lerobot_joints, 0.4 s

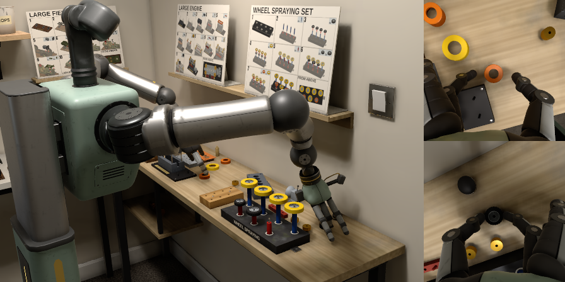R joints 102 40 -124 91 -60 -8 -107, 627 -306 19, 26 -13 -96, -38 -92 2, 32, tips 0 -26 145, 23 96 134, 0 23 146, -23 96 134. L joints 109 57 -128 113 -44 -12 -152, 569 272 44, 39 -15 -91, -39 -92 -1, 65, tips 0 42 145, 23 -102 129, 0 -40 147, -23 -103 129. Torso joints 680. Base. Camera -371 -1229 718, 52 80 -31, 83 -56 -5
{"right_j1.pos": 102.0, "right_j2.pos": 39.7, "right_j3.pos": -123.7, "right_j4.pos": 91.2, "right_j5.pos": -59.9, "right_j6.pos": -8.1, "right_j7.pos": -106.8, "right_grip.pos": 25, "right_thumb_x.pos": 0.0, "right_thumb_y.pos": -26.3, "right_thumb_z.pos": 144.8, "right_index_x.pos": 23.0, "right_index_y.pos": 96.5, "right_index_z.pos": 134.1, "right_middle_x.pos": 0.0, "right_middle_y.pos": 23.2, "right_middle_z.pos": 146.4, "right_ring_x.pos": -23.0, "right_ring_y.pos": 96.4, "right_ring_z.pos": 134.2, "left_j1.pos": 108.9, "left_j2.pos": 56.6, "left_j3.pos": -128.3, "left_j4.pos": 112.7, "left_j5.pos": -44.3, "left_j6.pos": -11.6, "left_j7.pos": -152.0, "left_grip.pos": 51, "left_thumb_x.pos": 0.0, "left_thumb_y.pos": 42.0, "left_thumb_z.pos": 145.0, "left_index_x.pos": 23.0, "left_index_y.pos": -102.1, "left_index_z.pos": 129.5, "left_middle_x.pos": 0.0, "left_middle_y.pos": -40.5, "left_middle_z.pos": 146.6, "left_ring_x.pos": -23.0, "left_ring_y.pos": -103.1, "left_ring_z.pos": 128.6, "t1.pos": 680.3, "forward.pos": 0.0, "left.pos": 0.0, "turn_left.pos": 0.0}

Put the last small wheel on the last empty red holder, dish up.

{"right_j1.pos": 105.3, "right_j2.pos": 40.7, "right_j3.pos": -122.5, "right_j4.pos": 93.7, "right_j5.pos": -63.5, "right_j6.pos": -6.8, "right_j7.pos": -105.8, "right_grip.pos": 13, "right_thumb_x.pos": 0.0, "right_thumb_y.pos": -22.3, "right_thumb_z.pos": 143.9, "right_index_x.pos": 23.0, "right_index_y.pos": 92.5, "right_index_z.pos": 137.2, "right_middle_x.pos": 0.0, "right_middle_y.pos": 17.8, "right_middle_z.pos": 145.1, "right_ring_x.pos": -23.0, "right_ring_y.pos": 91.8, "right_ring_z.pos": 137.0, "left_j1.pos": 109.0, "left_j2.pos": 56.7, "left_j3.pos": -128.3, "left_j4.pos": 112.9, "left_j5.pos": -44.3, "left_j6.pos": -11.6, "left_j7.pos": -152.0, "left_grip.pos": 52, "left_thumb_x.pos": 0.0, "left_thumb_y.pos": 41.8, "left_thumb_z.pos": 145.0, "left_index_x.pos": 23.0, "left_index_y.pos": -101.5, "left_index_z.pos": 130.0, "left_middle_x.pos": 0.0, "left_middle_y.pos": -40.1, "left_middle_z.pos": 146.6, "left_ring_x.pos": -23.0, "left_ring_y.pos": -103.6, "left_ring_z.pos": 128.9, "t1.pos": 680.3, "forward.pos": -0.1, "left.pos": 0.0, "turn_left.pos": 0.0}
